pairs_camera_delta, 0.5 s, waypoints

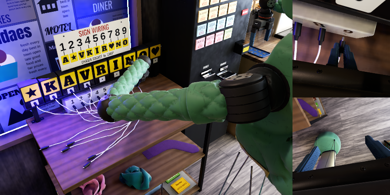R 608 -304 1400, 2 82 57, 85 -32 42, 110. L -64 -86 1671, -23 55 80, 81 -35 47, 12. Base. Camera 928, -2 -82 -57

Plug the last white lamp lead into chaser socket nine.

R: position x=+0 y=+0 z=+0 rotation rx=+0.0 ry=+0.0 rz=+0.0 | L: position x=-2 y=-2 z=+8 rotation rx=-0.1 ry=+0.0 rz=+0.0 grip=-12 | base forward=+0 left=+0 turn_left=+0.0
